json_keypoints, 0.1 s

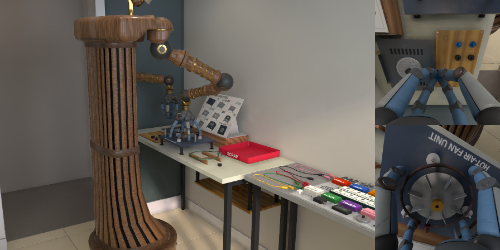R 457 8 92, 0 0 -100, 43 90 0, 195, tips 0 -109 179, 110 0 179, 0 110 179, -110 0 179. L 542 321 163, 0 0 -100, -78 -63 0, 10, tips 0 15 179, 14 0 179, 0 -15 179, -16 0 179. Base. Camera -1232 -2185 789, 60 77 -22, 79 -61 0
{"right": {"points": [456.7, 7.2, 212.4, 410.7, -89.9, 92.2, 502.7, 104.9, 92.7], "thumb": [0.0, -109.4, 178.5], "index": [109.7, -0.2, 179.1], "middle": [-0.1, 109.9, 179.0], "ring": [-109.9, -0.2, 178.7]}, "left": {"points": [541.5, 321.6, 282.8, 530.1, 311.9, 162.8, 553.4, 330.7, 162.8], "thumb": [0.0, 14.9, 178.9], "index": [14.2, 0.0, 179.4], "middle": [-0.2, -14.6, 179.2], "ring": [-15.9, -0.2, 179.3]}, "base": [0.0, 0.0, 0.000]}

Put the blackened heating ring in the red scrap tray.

{"right": {"points": [456.8, 6.9, 212.7, 411.3, -88.9, 92.4, 502.3, 103.4, 92.9], "thumb": [0.0, -103.4, 178.5], "index": [103.7, -0.3, 179.1], "middle": [-0.1, 103.9, 179.0], "ring": [-103.9, -0.2, 178.7]}, "left": {"points": [541.9, 321.8, 282.9, 534.1, 315.1, 162.9, 549.7, 327.7, 162.9], "thumb": [-1.0, 5.7, 173.8], "index": [-1.9, 0.1, 170.2], "middle": [-0.5, 2.2, 169.3], "ring": [2.0, -0.2, 168.4]}, "base": [0.0, -0.1, 0.000]}
